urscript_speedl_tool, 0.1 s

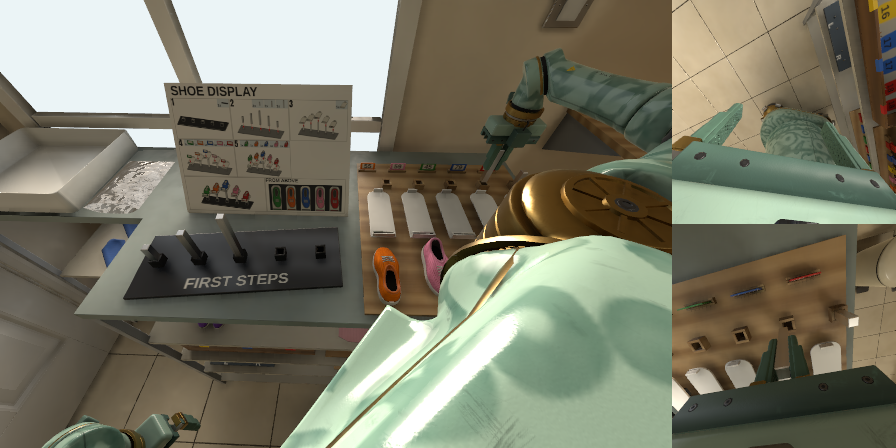R 405 389 540, 0 100 1, 100 0 -3, 14. L -323 640 -23, 0 100 0, 65 0 76, 110. Base. Head -50 49. Camera 1300, 0 76 65, 100 0 0

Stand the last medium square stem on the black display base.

speedl(in_tool([-0.107, -0.185, -0.063, 0.00, 0.00, 0.00]), a=5) # right
rq_move(255) # right
speedl(in_tool([0.000, 0.000, 0.000, 0.00, 0.00, 0.00]), a=5) # left
rq_move(0) # left
set_base([0.000, 0.000, 0.00])
set_head([0.00, 0.00])
